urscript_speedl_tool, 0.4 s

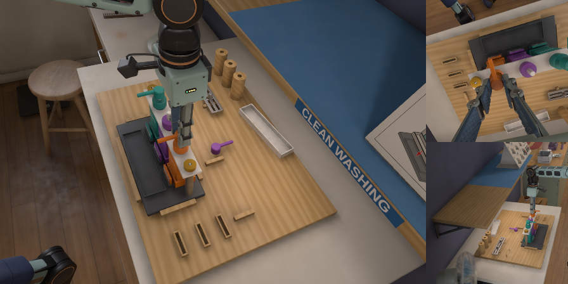R -27 481 407, 1 100 0, -41 0 91, 25. Base. Camera 671, 6 78 62, 100 -8 0

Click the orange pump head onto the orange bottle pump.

speedl(in_tool([0.001, 0.000, 0.020, 0.00, 0.00, 0.00]), a=5)
rq_move(227)
set_base([0.000, 0.000, 0.000])
